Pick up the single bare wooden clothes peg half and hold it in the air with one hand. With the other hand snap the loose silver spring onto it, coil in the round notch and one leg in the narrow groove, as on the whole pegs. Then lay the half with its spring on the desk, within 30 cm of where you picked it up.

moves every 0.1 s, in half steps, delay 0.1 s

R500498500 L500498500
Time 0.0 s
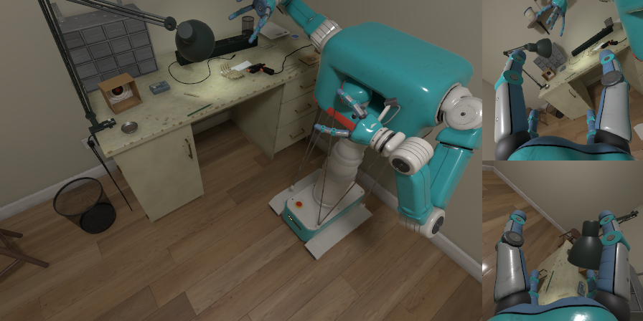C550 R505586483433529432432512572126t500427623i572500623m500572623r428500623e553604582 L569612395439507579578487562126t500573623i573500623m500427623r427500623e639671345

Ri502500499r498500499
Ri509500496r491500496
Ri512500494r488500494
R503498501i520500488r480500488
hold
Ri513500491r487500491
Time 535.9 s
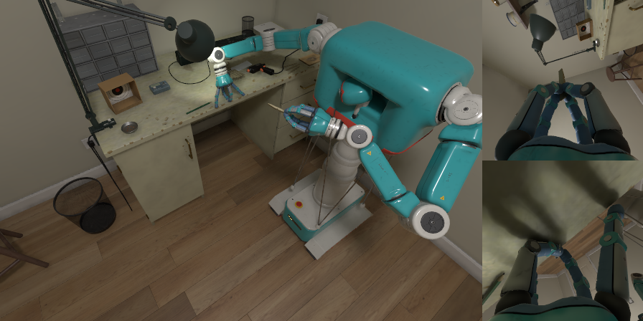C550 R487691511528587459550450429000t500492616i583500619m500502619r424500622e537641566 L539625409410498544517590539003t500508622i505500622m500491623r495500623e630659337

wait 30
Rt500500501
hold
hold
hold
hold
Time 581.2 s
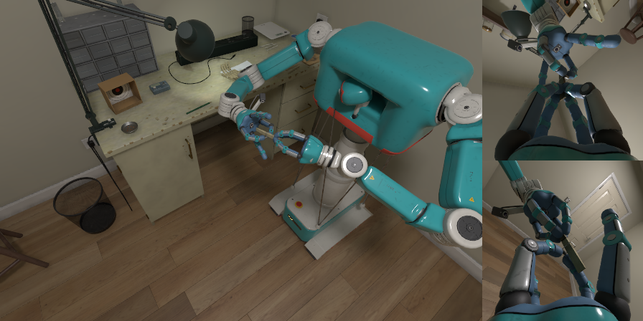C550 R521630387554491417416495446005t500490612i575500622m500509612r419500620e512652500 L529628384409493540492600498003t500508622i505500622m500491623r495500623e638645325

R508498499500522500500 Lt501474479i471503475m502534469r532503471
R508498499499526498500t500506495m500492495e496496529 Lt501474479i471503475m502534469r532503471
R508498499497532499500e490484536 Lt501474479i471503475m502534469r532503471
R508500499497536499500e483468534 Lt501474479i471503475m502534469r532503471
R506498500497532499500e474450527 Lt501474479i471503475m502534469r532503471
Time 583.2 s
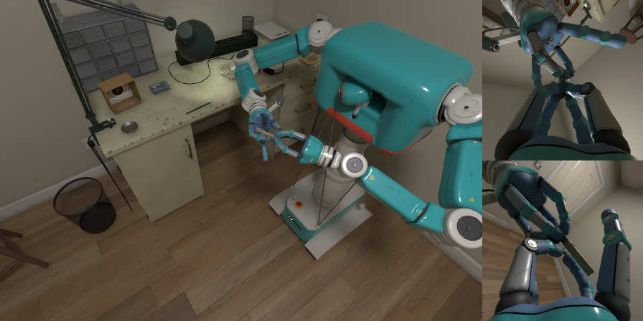C550 R522631386518489402402496482008t500489611i575500622m500511612r418500619e507642511 L529628384409493540492600498003t500508622i505500622m500491623r495500623e638645325

R503498501i512500494m500507500r491500494 Lt501474480i471503475m502534469r532503471
R501502502500498500500i515500491m500504499 Lt501474479i471503475m502534469r532503471
R501506502501494502500i511500493r494500495e513530500 Lt501474479i471503475m502534469r532503471
R501508502501492502500i509500493r495500496e520542497 Lt501474479i471503475m502534469r532503471
R500512504501492502500i507500494 Lt501474479i471503475m502534469r532503471
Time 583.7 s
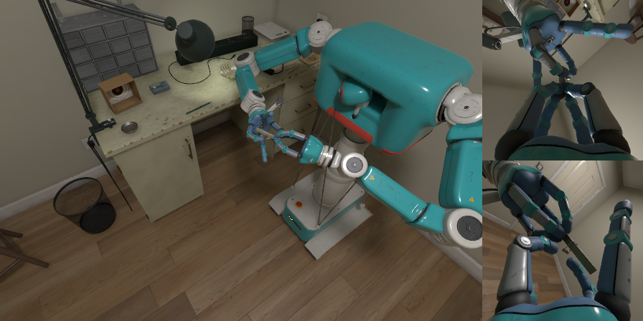C550 R522632386520489403402495480022t500482611i589500615m500517612r410500614e508645511 L529628384409493540492600498003t500508622i505500622m500491623r495500623e638645325

R501514508500488500500 L504498505t501474479i471503475m502534469r532503471
R502512512499486498500r497500497 L507500508502500499500t501474479i471503475m502534469r532503471
R507506514499486496500i503500497r497500497 L510500511t501474480i471503475m502534469r532503471
R511504517498484494500r497500497 L516500515502502499500t501474480i471503475m502534469r532503471
R515502522497480492500r498500498 L520500518504502499500t501474479i471503475m502534469r532503471
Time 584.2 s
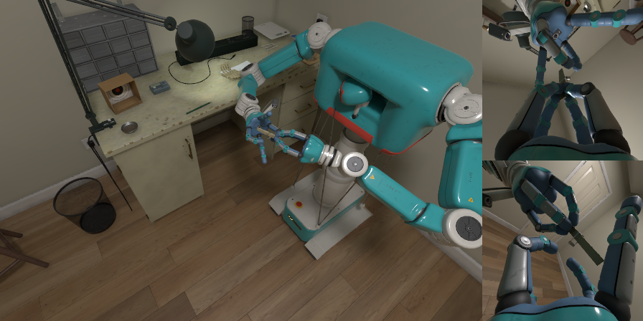C550 R523636389531489406405497469022t500482611i594500610m500518611r407500612e515656510 L530629386409493540492600499003t500508622i505500622m500491623r495500623e638647325

R516504526497478491500i503500497 L521504522504500499500t501474479i471503475m502534469r532503471
R517504528496476489500i502500498 L522504524504502499500t501474479i471503475m502534469r532503471
R516504526496478489500r498500498 L521502522504502499500t501474479i471503475m502534469r532503471
R514504520497482491500r496500496 L518502519504500499500t501474479i471503475m502534469r532503471
R511502517498486494500 L514500514504500499500t501474479i471503475m502534469r532503471
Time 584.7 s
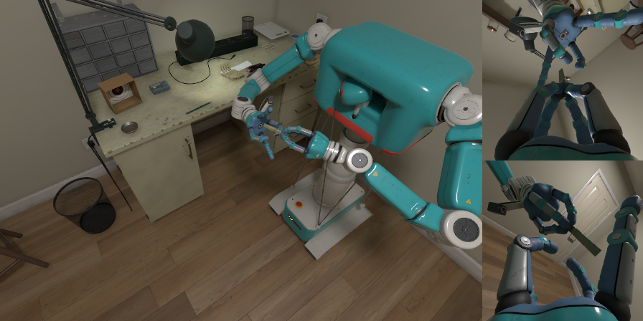C550 R528637396549481415414504449022t500482611i594500611m500518611r409500613e521664510 L536630392409493541494600503003t500508622i505500622m500491623r495500623e641652328

R507500512499490496500 L508500510t501474480i471503475m502534469r532503471
R505498507 L507500506t501474480i471503475m502534469r532503471
R503498503499498498500 Lt501474479i471503475m502534469r532503471
Lt501474479i471503475m502534469r532503471
Lt501474479i471503475m502534469r532503471
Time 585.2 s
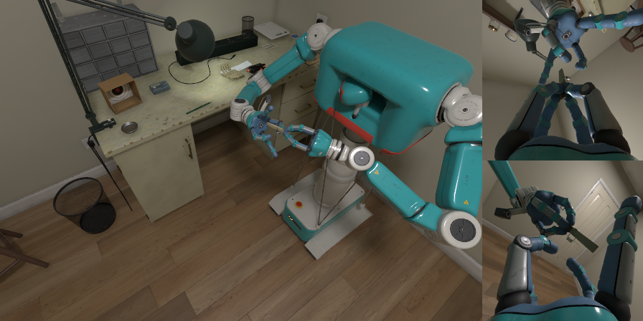C550 R529638398554479419418506444022t500482611i594500611m500518611r408500612e522665510 L538631393409493541495600504003t500508622i505500622m500491623r495500623e641653328

Lt501474479i471503475m502534469r532503471
Rt500499501m500501501 L501496502t501474480i471503475m502534470r532503471
Rt500490508m500511508 Lt501474480i471503475m502534470r532503471
Rt500473513m500530514 Lt501474479i471503475m502534469r532503471
Rt500458512m500542512 Lt501474479i471503475m502534469r532503471
Rt500457505m500546505 Lt501474479i471503475m502534469r532503471
Rt500469499m500532499 Lt501474480i471503475m502534470r532503471
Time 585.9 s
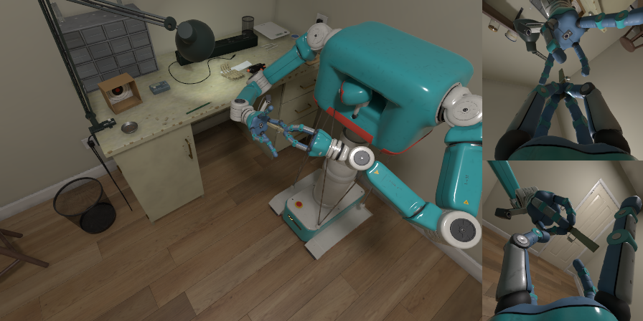C550 R529638398554479419418506444069t500459624i594500611m500541624r408500612e522665509 L538631393409493541495600504003t500508622i505500622m500491623r495500623e641653328

Rm500517497 Lt501474480i471503475m502534470r532503471
Lt501474479i471503475m502534469r532503471
Lt501474479i471503475m502534469r532503471
Rt500507500m500494500 Lt501474479i471503475m502534469r532503471
Rt500513500m500489500 L503498501500502500500t501474480i471503475m502534470r532503471
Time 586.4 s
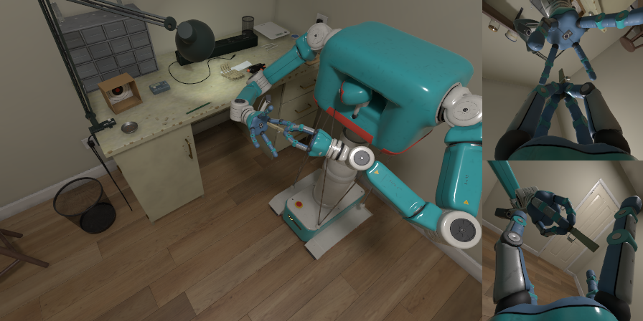C550 R529638398554479419418506444126t500429623i594500611m500571624r408500612e522665509 L538631393409493541495600504003t500508622i505500622m500491623r495500623e641653328

R503498501499498498500m500489500 Lt501474480i471503475m502534470r532503471
Rt500509499m500490499 L503498501t501474480i471503475m502534470r532503471
R503498503497496497500t500506499m500490499 L503498503t501474479i471503475m502534469r532503471
R504498505496492495500t500505500m500490500 L504498505t501474479i471503475m502534469r532503471
R505498502496490495500t500505500m500489500 L504500505t501474480i471503475m502534470r532503471
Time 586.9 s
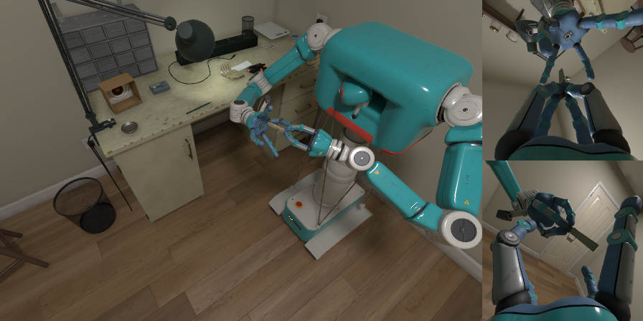C550 R530638399557476421420507440096t500444623i594500611m500554623r408500612e523666508 L538631394409493542495600504003t500508622i505500622m500491623r495500623e642653328

R505496502496490495500t500506500m500488500 L506500504t501474480i471503475m502534470r532503471
R506496504495490493500t500507500m500489500 L507498506502500499500t501474480i471503475m502534470r532503471
R507498506495488491500t500508500m500488500 L507498506t501474479i471503475m502534469r532503471
R508498505493486492500t500508500m500488500 L507500508t501474479i471503475m502534469r532503471
R506498504493484492500t500507500m500488500e514512476 L507500508502502499500t501474480i471503475m502534470r532503471
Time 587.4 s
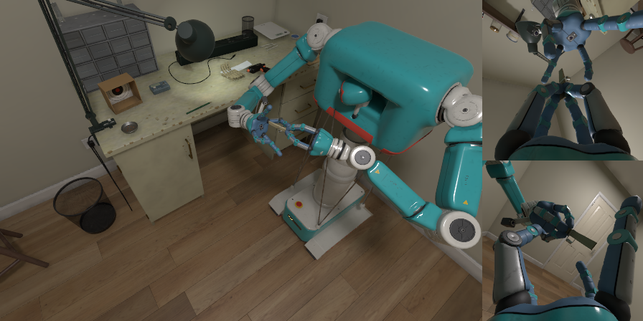C550 R531638400563468429428509432070t500454623i594500611m500538623r408500612e525668504 L539631395409493542495600505003t500508622i505500622m500491623r495500623e642655329

R508498505494484489500t500508500m500488500 L507498508t501474480i471503475m502534470r532503471
R508498505494484489500t500511500m500487500e520514473 L507498508t501474480i471503475m502534470r532503471
R507498506493484492500t500512500m500487500e523514470 L507498508t501474480i471503475m502534470r532503471
R508500505493486492500t500512500m500489500e521514471 L509500507502500499500t501474479i471503475m502534469r532503471
R508498505494486489500t500512500m500494500e518510474 L509500507t501474479i471503475m502534469r532503471
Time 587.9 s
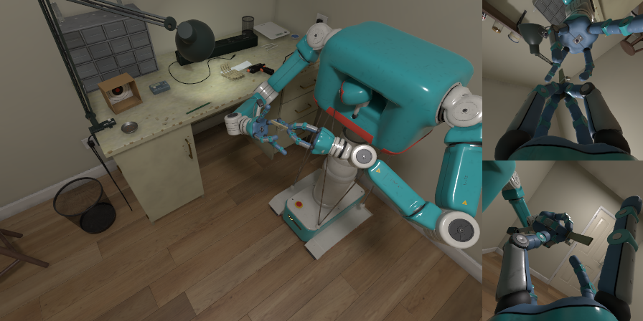C550 R533638401569459440438510422042t500468623i594500610m500523624r408500612e529671498 L541632397410493543496600506003t500508622i505500622m500491623r495500623e643655330

R507498506494484489500t500512500m500496499e519508470 L507498508t501474480i471503475m502534470r532503471
R508498504492484490500t500504500m500496499e520508467 L507498508t501474480i471503475m502534470r532503471
R508498504492484490500t500503498i501500499m500491496r497500498 L507500508501502497500t501474480i471503475m502534470r532503471
R508498505494484489500t500504500i502500498m500499500r496500496 L507500508t501474480i471503475m502534470r532503471
R507498506495486491500t500504499m500497499r497500497e518504474 L507500508t501474480i471503475m502534470r532503471
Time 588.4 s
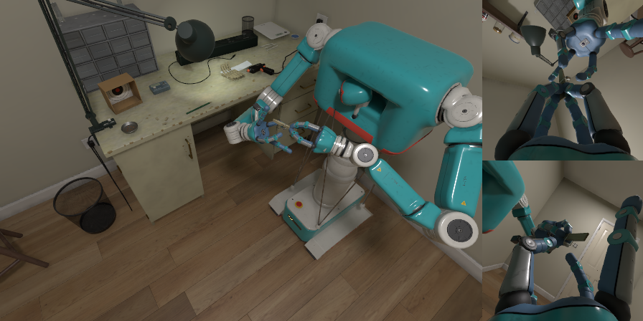C550 R535638403573448455453510412020t500479622i594500611m500513621r406500611e534673489 L543632399410494543497600507003t500508622i505500622m500491623r495500623e643657330

R508498505493486492500t500507498i499500500m500494497r501500500e523506470 L507500508502500499500t501474480i471503475m502534470r532503471
R510498505492484490500t500500501i503500498m500502501r498500498 L509498507t501474480i471503475m502534470r532503471
R508498505494484489500t500502499i502500498m500498499r499500500 L507498508t501474480i471503475m502534470r532503471
R507498506494486489500t500498502i504500496m500506503r498500498 L507498508t501474480i471503475m502534470r532503471
R506498504493488492500t500500501r499500499 L507500506502500499500t501474480i471503475m502534470r532503471
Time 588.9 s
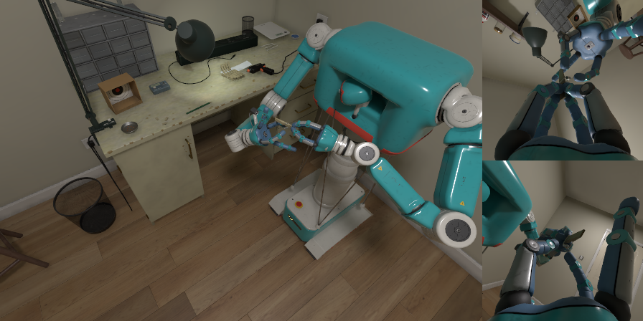C550 R537638405572438469467508406016t500484622i593500612m500513622r404500609e538674482 L545633401410494543497600508003t500508622i505500622m500491623r495500623e644659331

R508498504493488492500 L507500506t501474480i471503475m502534470r532503471
R508498504495488493500 L507498506t501474480i471503475m502534470r532503471
R506498504496490495500m500501500 L505498507t501474480i471503475m502534470r532503471
R503496503496492495500 L504498505t501474480i471503475m502534470r532503471
R503496503498494494500 L503498503t501474480i471503475m502534470r532503471
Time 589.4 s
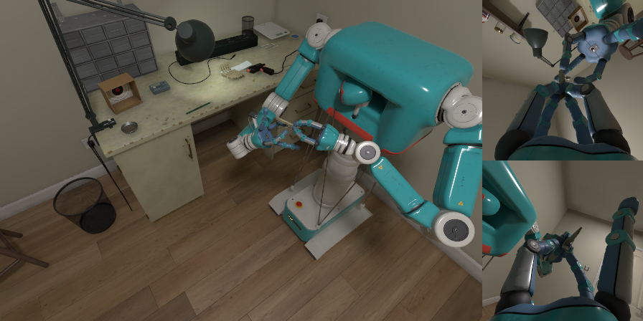C550 R538638406571433480477505403020t500483623i592500612m500517623r404500608e539673478 L546633402410494543498600509003t500508622i505500622m500491623r495500623e644660332

R505498502499496496500 L503498503t501474480i471503475m502534470r532503471
L503498503502502499500t501474480i471503475m502534470r532503471
Lt501474480i471503475m502534470r532503471
L502498499500500500500t501474480i471503475m502534470r532503471
Lt501474480i471503475m502534470r532503471
Lt501474480i471503475m502534470r532503471
